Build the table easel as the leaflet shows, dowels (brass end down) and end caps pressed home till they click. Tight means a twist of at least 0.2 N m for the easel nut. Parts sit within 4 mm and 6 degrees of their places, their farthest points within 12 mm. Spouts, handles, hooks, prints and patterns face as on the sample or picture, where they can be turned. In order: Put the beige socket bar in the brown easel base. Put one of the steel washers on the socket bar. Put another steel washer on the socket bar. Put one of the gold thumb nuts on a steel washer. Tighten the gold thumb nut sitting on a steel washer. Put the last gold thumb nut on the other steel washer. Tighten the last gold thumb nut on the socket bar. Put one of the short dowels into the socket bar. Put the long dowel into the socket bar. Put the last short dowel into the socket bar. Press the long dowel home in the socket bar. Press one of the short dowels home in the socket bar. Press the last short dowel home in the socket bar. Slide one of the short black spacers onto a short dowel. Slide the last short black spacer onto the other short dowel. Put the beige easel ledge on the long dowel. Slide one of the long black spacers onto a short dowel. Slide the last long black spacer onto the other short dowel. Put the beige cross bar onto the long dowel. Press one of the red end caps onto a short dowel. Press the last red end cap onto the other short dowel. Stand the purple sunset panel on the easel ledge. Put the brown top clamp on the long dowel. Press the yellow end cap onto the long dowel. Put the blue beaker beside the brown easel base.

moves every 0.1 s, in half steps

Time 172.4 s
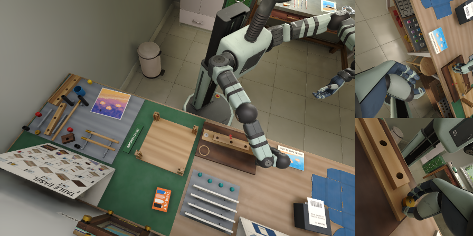C566 R620729306500600499497501600020t512521605i520555606m505553605r492534555e582662329 L691680366407529475465409524019t512477605i518445605m503445605r490444602e717640454

R498500504500594500500
R499498506500606500500t503509498i499495499m500496499r500500498e502412521
R500496504500610500500t503511497i499494498m500496498r500500498
R499498502500610500500t504513496m500496498r500500498
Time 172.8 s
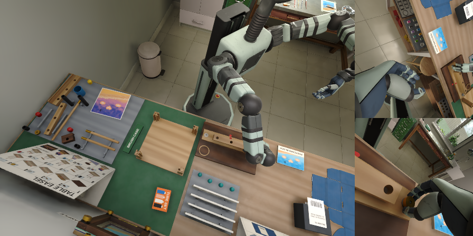C566 R621729306500600500567500574019t511521605i520554605m505553605r492534552e581645333 L691680366407529475465409524019t512477605i518445605m504445605r490444602e717640454

R497498501498606499500t503511498i500496499m500497499
R497498501498590499500t501504500i500499500m500499500r500500501
R497498503500566500500t500499500i500500501m500500501
R498498504500518500500i499500500m500501500
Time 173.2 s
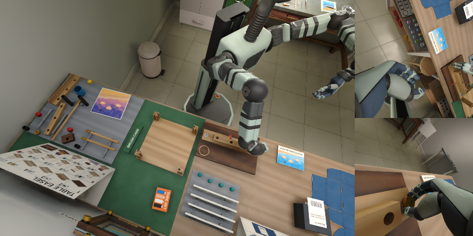C566 R620729306500600500598500520021t510521605i520555606m505554605r492534551e582632340 L691680366407529475465409524019t512477605i518445605m503445605r490444602e717640454

R499498502500472500500t501499500i499501500
R499500502500432500500t501499500m500501499
R499500502500408500500t500497500i500503500m500503500
R498500504500394500500t500494500i500507500m500508500r500500501
